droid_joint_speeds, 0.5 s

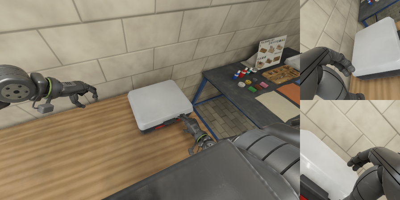R joints -27 79 -47 129 -70 -64 126, 314 -304 203, 59 0 -81, 81 1 59, 70, tips 12 -2 105, 20 80 106, 6 80 106, -8 34 55, -18 33 50. L joints 99 56 -96 121 92 -48 6, 459 96 433, 3 -6 -100, -50 86 -7, 40, tips 13 -13 104, 20 -65 105, 6 -65 105, -8 -33 55, -18 -33 50. Torso joints 937. Base. Head -22 52. Camera 122 -29 780, 57 -23 -79, -37 -93 0

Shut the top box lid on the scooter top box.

done
